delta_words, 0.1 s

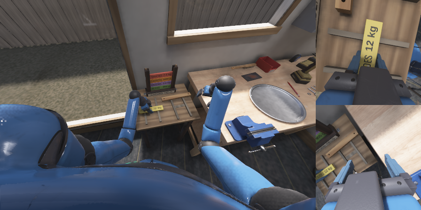R 318 537 438, 8 90 42, 97 2 -22, 94. L -57 741 463, 42 90 9, 19 1 -98, 44. Camera 763, 0 83 57, 100 0 0

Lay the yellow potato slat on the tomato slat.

R right 0 L up 7 tipaway 0 close 10
